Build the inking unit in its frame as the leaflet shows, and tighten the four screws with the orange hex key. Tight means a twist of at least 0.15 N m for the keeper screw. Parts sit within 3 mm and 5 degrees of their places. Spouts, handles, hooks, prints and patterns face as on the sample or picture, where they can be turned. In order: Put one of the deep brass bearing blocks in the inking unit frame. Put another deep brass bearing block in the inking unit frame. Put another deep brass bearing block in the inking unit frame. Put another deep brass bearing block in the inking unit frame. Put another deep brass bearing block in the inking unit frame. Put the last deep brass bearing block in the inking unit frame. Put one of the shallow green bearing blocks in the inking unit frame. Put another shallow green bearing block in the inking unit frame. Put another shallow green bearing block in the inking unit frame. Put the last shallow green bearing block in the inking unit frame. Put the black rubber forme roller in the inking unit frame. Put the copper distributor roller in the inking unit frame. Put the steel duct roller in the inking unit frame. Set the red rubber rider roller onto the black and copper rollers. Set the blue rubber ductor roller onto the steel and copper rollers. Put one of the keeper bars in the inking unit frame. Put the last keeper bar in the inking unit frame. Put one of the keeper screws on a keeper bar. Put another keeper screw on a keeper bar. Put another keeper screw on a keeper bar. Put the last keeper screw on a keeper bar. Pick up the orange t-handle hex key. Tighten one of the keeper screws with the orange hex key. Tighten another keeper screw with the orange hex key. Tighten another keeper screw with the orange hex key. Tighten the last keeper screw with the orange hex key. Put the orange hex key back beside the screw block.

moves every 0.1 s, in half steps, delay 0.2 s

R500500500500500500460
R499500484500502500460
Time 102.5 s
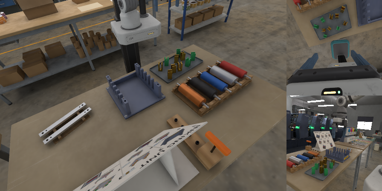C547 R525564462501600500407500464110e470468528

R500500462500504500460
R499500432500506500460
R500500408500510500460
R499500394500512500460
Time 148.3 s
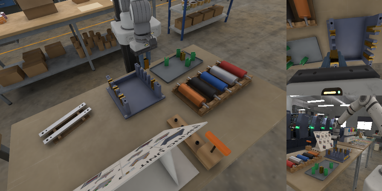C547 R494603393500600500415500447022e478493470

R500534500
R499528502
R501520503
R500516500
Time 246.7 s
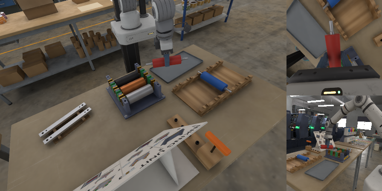C547 R513602394507600504508504400041e484495468

R395496486495472504500
R395496486495472504500
R396504487496472503500
R403516488496472503500
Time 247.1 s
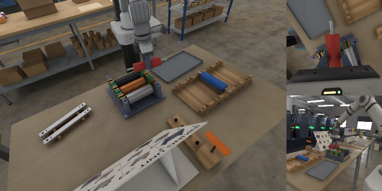C547 R490602391504600503530501405041e474494468

R430532491496474503500
R464546495498480504500
R488540498498486504500
R497524501499492502500
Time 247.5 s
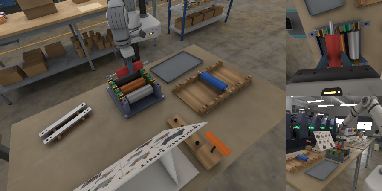C547 R472608389501600501548500413041e468496464

R499510502
hold
hold
hold
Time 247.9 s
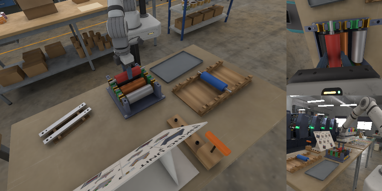C547 R471614389500600500553500415041e468498463

hold
R500498500
hold
R500502500
R500504500
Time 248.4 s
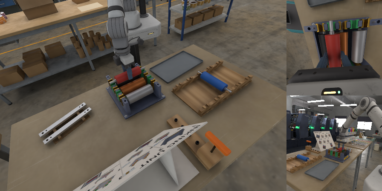C547 R471614389500600500553500415041e468498463

R500506500
R499506502
R501508503
R501508503
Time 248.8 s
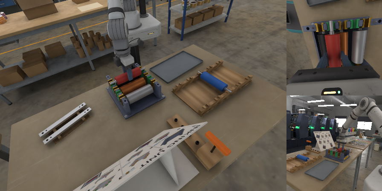C547 R471615388500600500553500415041e468499462

R500506500
R500504500
R500504500
R500506500
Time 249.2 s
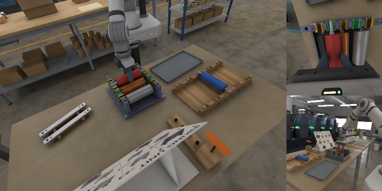C547 R471618389500600500553500415041e468500461

hold
hold
R500498500500500500500
hold
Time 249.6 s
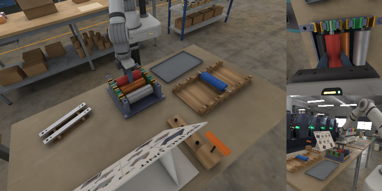C547 R471619389500600500553500415041e468500461

R500500500500500500510
R500500500500500500509
hold
hold
R501494503
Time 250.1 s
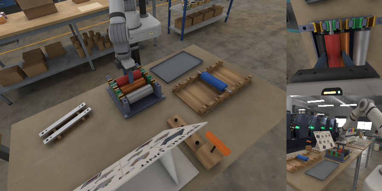C547 R471619388500600500553500415051e468500460

R501476503
R502452501500502500505
R504428500500512500500
R518422500500522500500
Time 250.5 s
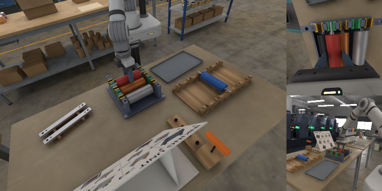C547 R471614389500600500552500415052e468498463

R550440499500530500500
R580464498500534500500
R598484499500534500500
R603494497500536500500
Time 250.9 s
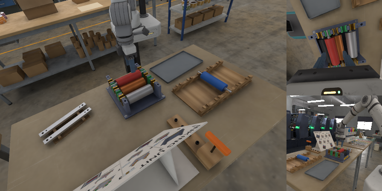C547 R481601388500600500534500406055e473493468

R605500498500536500500
R605500498500536500500
R602500499500536500500
R602500499500534500500
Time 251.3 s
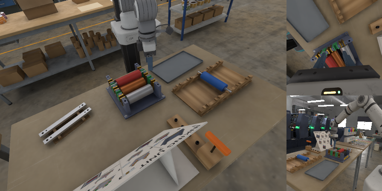C547 R504600388499600500507500400055e483496467

R603500497498534499500
R605500498498536499500
R605500498501536498500
R603500497501536498500
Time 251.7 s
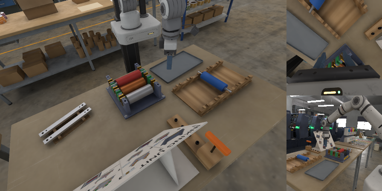C547 R527600387499600500480499402055e494501465

R603500497500536500500
R604498500498534499500
R605500498498534499500
R603500497500536500500
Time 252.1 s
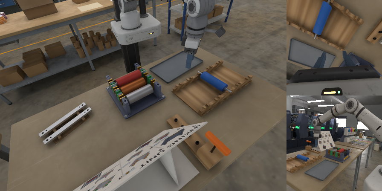C547 R550600387500600500455500411055e506510463

R603504497500536500500
R593518499498536499500
R566552498498536499500
R537578499501532498500
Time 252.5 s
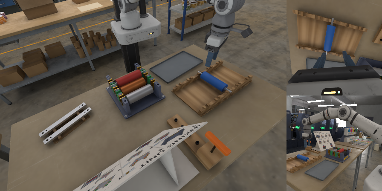C547 R572602387499600500433499426055e518525461

R517578498501526498500
R507558499498520499500
R502534501498512499500
R499518502500506500500
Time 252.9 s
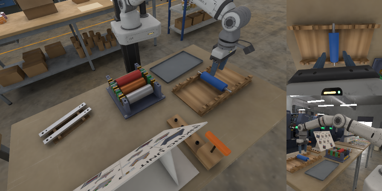C547 R578617386500600500419500442055e523536458

R498508499500504500500
R500504500
hold
hold
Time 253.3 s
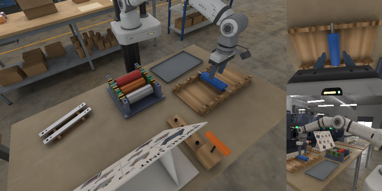C547 R577620386500600500417500445055e523537458

R498512499
R497528501
R497536501
R500536500
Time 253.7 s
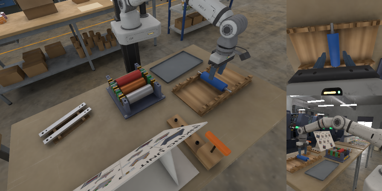C547 R577623386500600500417500445055e523538458

R500532500
R500524500
R500512500
hold
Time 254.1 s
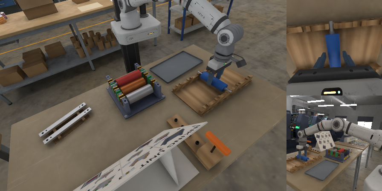C547 R577630386500600500417500445055e524542457

hold
R500498500500500500460
R500498500500500500460
R500500500500500500460
R499500502500500500460
R499500502500500500460
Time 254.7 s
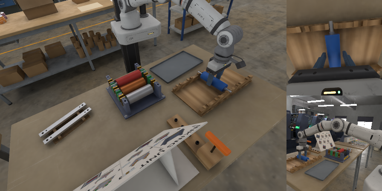C547 R577630386500600500417500445048e524542457

R499500502500500500490
R500490500500500500490
R500474500500500500490
R500456500498498499500
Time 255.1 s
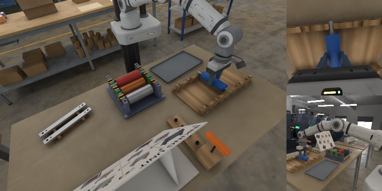C547 R577630386500600500417500445041e524542457

R499444502498494499500
R497428501500486500500
R493410501502474501500
R479406498500466500500
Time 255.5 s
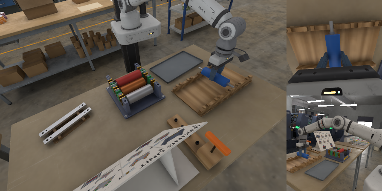C547 R577619386500600500420500440041e523536458

R454418497500464500500
R429446493501464498500
R411474490501464498500
R400492489500464500500
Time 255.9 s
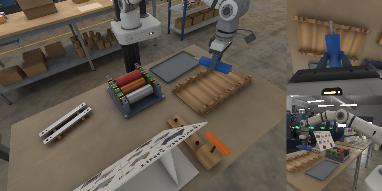C547 R568603385500600500439500421041e516523460

R400496489499464502500
R400498489500464500500
R400498489502464501500
R397496490502464501500
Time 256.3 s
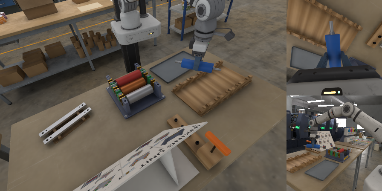C547 R546602382501600500463500407041e504513460

R399496491500462500500
R400496489500462500500
R398496488500464500500
R398496488500464500500
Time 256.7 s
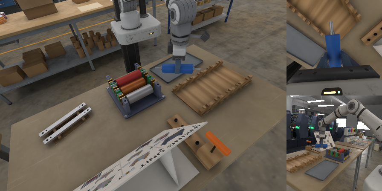C547 R524602380500600500490500400041e493507460

R399496491500464500500
R400496489499464502500
R400496489499464502500
R402502490500464500500
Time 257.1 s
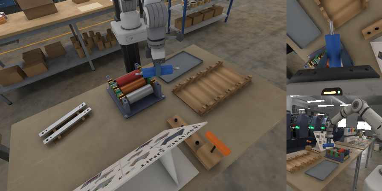C547 R502602377500600500518500402041e482504460

R406512490500464500500
R428528492500466500500
R460544495500472500500
R485544499500480500500
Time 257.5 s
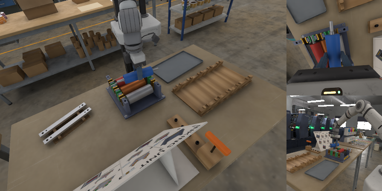C547 R482606375500600500543500410041e473504458

R496528500500488500500
R499512502500494500500
hold
R500498500
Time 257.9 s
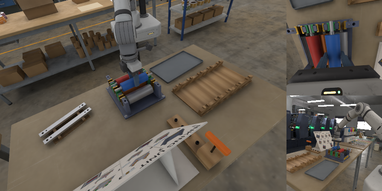C547 R480613375500600500553500415041e472507455

R500498500
hold
hold
hold
hold
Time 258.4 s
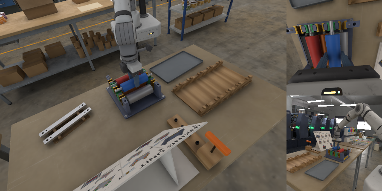C547 R480614375500600500553500415041e472507455

hold
R499500502
R499504502
R499506502
R502506501
R502508501
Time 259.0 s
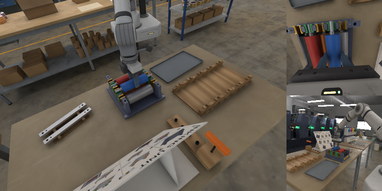C547 R480615375500600500553500415041e472508454

R499508502
R499506502
R499506502
R500506500
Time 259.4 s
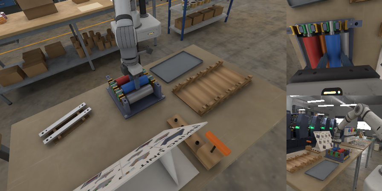C547 R480617375500600500553500415041e472509454

R500504500
R500500500
hold
R500500500500500500500
hold
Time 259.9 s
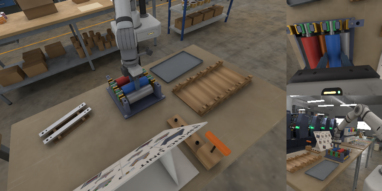C547 R480619375500600500553500415041e473510453

R500502500500500500510
R500500500501500498509
R500500500501500498500
hold
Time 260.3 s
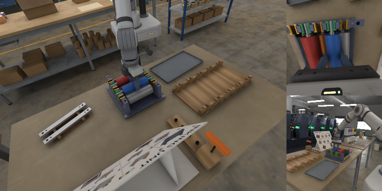C547 R480619375499600500553500415044e473510453

R501496503
R501476503
R500452500
R500430500
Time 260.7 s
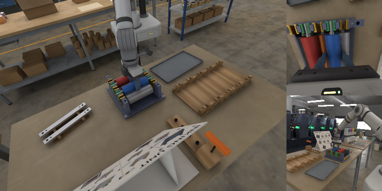C547 R480618375500600500553500415050e473509454

R499422502
R500438500
R500462500
R500484500
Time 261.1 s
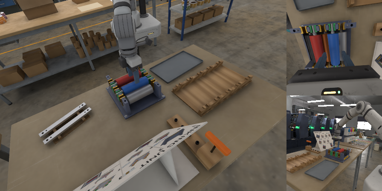C547 R480603375500600500553500415050e472503459

hold
hold
hold
B502500500
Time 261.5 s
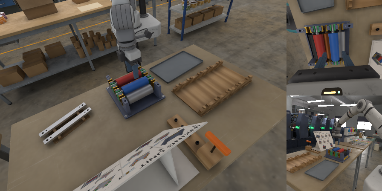C547 R480600375500600500553500415050e472502459

B508500500
B515500500
B523500500
B530500500
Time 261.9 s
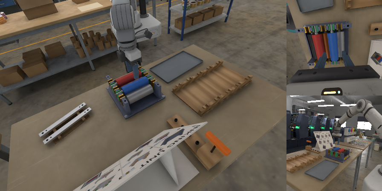C547 R481600372500600500553500415050e473502456

B535500500
B539500500
B542500500
B543500500
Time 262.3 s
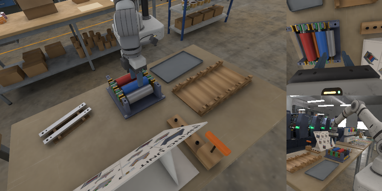C547 R486600358500600500553500415050e479502442

B541500500
B538500500
B534500500
B528500500
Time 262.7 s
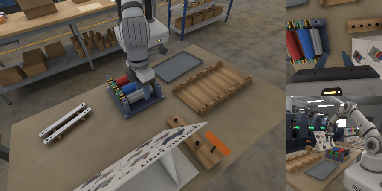C547 R493600341500600500553500415050e485502425

B521500500
B513500500
hold
hold
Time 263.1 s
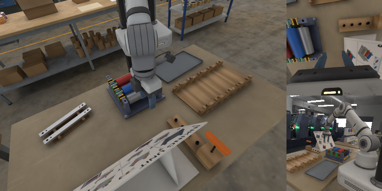C547 R496600332500600500553500415050e488502417

R489498503500508500486
R479500501500518500500
R466500500500526500500
R458498503500532500500
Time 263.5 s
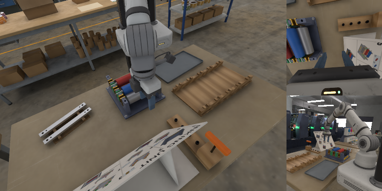C547 R494600332500600500547500412047e487502416

R453498503500536500500
R453500503500538500500
R453500503500538500500
R453500503500536500500
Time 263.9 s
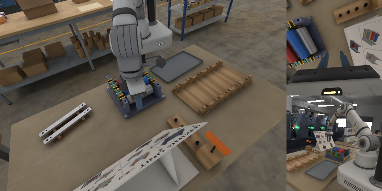C547 R484600333500600500523500403036e483501417

R453500503499536502500
R454500501499536502500
R454500501500536500500
R453500503500536500500
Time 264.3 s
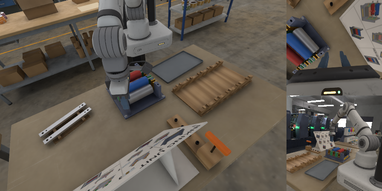C547 R474600333500600500495500400036e478501417

R453500503502536501500
R455498504500536500500
R454500501500536500500
R453500503500536500500
